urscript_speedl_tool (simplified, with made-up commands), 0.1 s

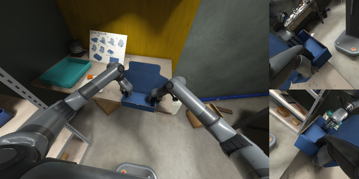R 148 587 408, 5 100 0, -97 5 24, 26, tips 17 36 123, 26 78 125, 6 78 125, -15 77 121. L -68 566 456, -14 99 6, -90 -15 40, 4, tips 17 -35 123, 24 -56 124, 6 -54 124, -13 -51 121. Base. Head 8 48. Camera 1457, 0 74 67, 100 0 0

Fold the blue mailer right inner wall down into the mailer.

right: speedl(in_tool([0.000, 0.000, 0.000, -0.36, 0.00, 0.00]), a=5)
right: rq_move(255)
right: set_thumb([0.000, 0.000, 0.000])
right: set_index([0.000, 0.000, 0.000])
right: set_middle([0.000, 0.000, 0.000])
right: set_ring([0.001, -0.014, -0.005])
left: speedl(in_tool([0.000, 0.000, 0.000, 0.00, 0.00, 0.00]), a=5)
left: rq_move(255)
left: set_thumb([0.000, 0.000, 0.000])
left: set_index([0.000, 0.000, 0.000])
left: set_middle([0.000, 0.000, 0.000])
left: set_ring([0.000, 0.000, 0.000])
set_base([0.000, 0.000, 0.00])
set_head([0.00, 0.00])
